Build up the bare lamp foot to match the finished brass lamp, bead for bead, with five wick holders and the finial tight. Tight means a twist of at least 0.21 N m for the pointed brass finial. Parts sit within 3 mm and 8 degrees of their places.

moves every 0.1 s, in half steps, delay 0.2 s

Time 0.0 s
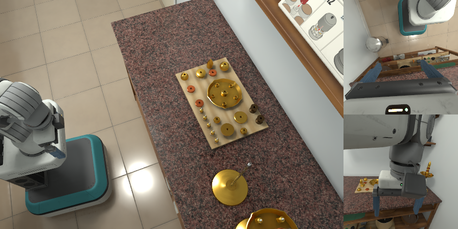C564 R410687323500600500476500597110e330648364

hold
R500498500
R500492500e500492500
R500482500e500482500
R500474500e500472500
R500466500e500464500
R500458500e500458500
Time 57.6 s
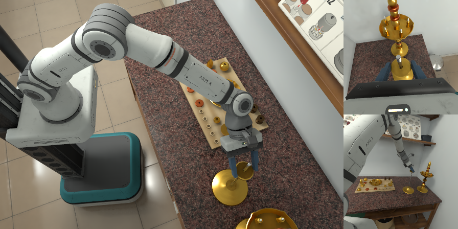C564 R552702297519574436404500472057e464607353

R497602500
R497602500
R497600500
R499598501
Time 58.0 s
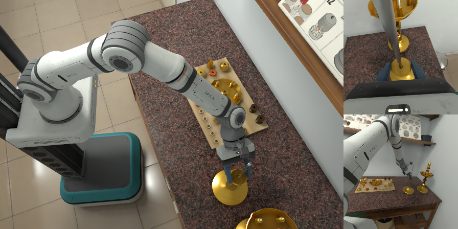C564 R552723297519574436404500472057e472617351

R497594503
R497580503
R496560502
R497534500
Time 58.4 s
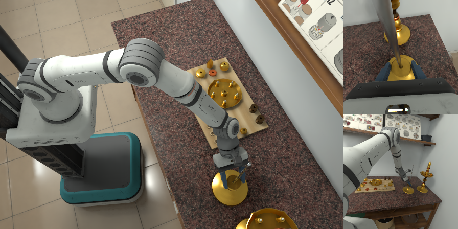C564 R552743297519574436404500472057e480630349

R497514500
R496502502
hold
hold
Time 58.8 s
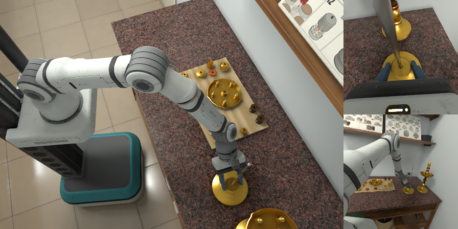C564 R552750297519574436404500472057e482636349

R500498500500500500500
hold
hold
hold
R500498500500500500511
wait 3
R499500501
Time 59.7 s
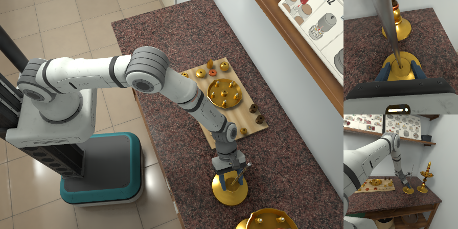C564 R553750297519574436404500472061e483637349

R496496504
R495488512
R493476526
R490464540
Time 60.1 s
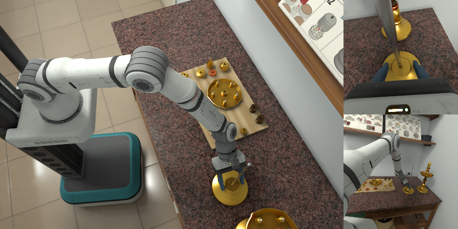C564 R552750297519574436404500472068e482636349

R490454561
R492452582500498500500
R496456608501496501500
R499462625501494501500
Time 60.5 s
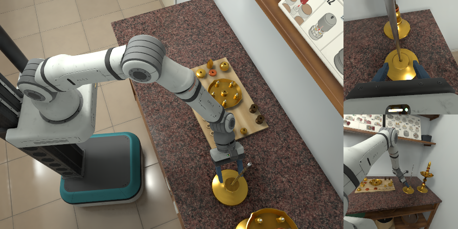C564 R551743305519574436404500472068e480629354

R502468636500492500500
R504472640500492500492
R506476641500492500500
R507478643500492500500
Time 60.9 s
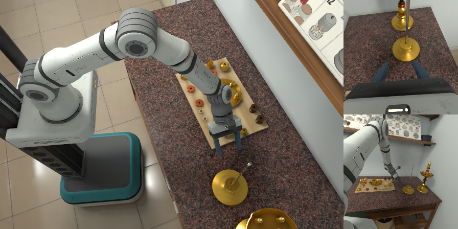C564 R550735330522574437405500468068e477622368

R507484643500490500500
R510486645500490500500
R511492644501490501500
R511496644501488501500
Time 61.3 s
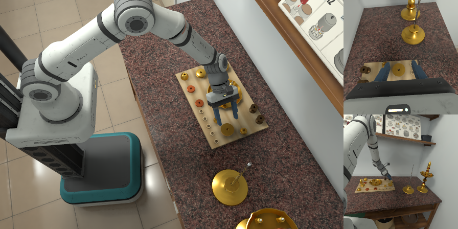C564 R551731359526574438408501462060e474620385

R513500642500488500500
R514504644500486500500
R517514644500484500500
R520520641500484500500
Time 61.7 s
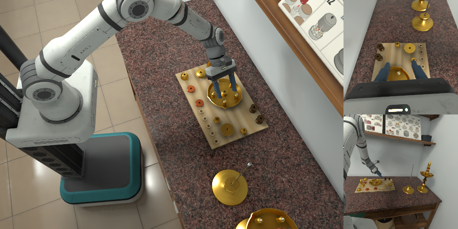C564 R554729389530574440411500455060e472623400

R521526634500482500500
R520532625500478500500
R517540603501476499500
R515546582501478499500
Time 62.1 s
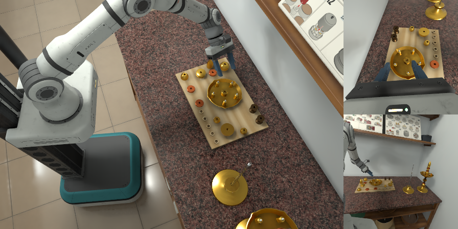C564 R558733418537574444417500445060e471634415

R511546553501482499500
R507540531500486500500
R503528514
R500516503501496501500
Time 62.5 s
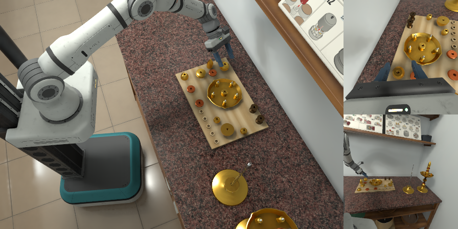C564 R560742436545574450425500433060e471646423

R500506500
hold
R500500500
hold
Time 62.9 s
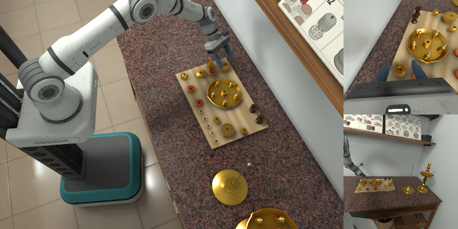C564 R561746438546575452428500430060e472648424

hold
R500504500
R500508503
R502520504
R502530504
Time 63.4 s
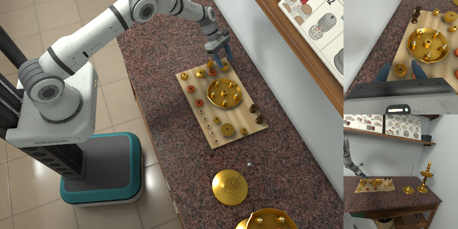C564 R561746438546575452428500430060e472649424

R502536504
R500536503
R500526500
R499516499
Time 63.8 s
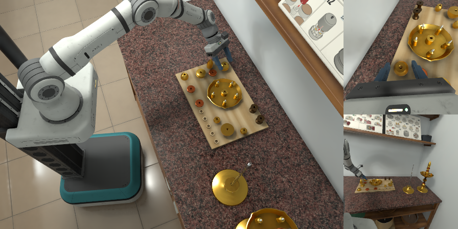C564 R561752439546575452428499430060e473654425

hold
hold
R500500500500500500474
hold
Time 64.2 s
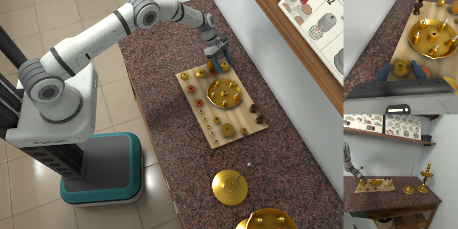C564 R561756439546575452428500430060e473657425

hold
hold
hold
hold
hold
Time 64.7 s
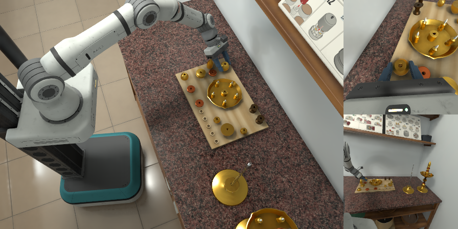C564 R561756439546575452428500430046e473657425

hold
R500490500
R500478500
R500458497
R498442493
R498424476
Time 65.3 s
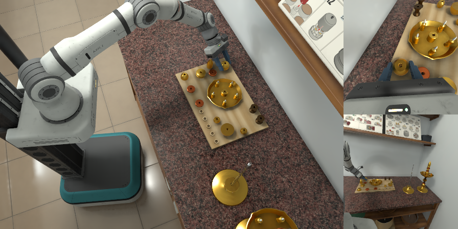C564 R562754439546575452428500430045e473655425

R497416453499502499500
R497412424499504499500
R496414401500506500500
R497414388500506500500
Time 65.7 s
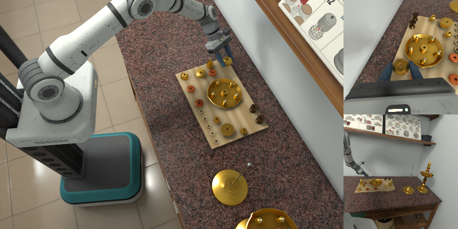C564 R561739432546574452428500431045e471643421

R494416383500506500500
R494416380500506500500
R494416380500508500500
R495418378500508500500
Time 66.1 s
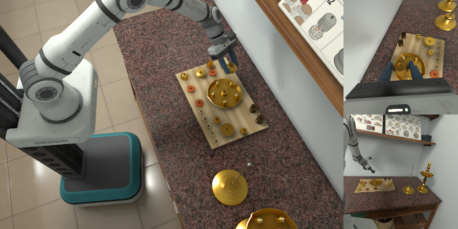C564 R560722409544575450425500433045e469624408

R492420379499508499500
R492420379497508500500
R492420379500508500500
R494422377500508500500
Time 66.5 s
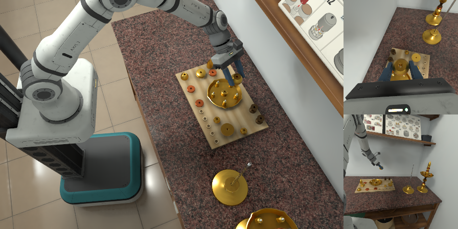C564 R559706384542574448422500438045e464609394

R494424374500508500500
R492426373499510501500
R492428373499510499500
R491430372499510499500
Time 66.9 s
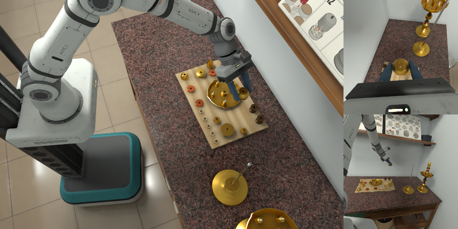C564 R558692361539575446419500441045e458600380

R489434370499512499500
R489440370500514500500
R489448373500516500500
R488460380499518499500
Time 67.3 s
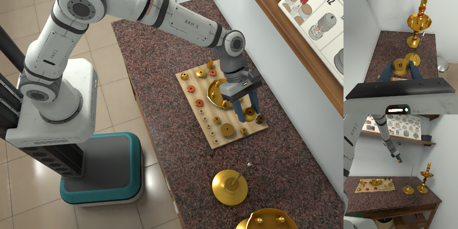C564 R556677331534575443414500449045e452595369

R487472390497520500500
R489488408499522501500
R490500425500522500500
R492510449499518499500
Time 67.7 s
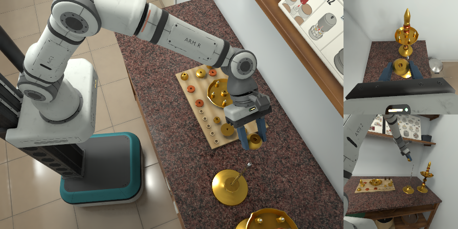C564 R553670307526575439408500460045e452595359

R494514468499512499500
R497512486499508499500
R497508494
R497504500
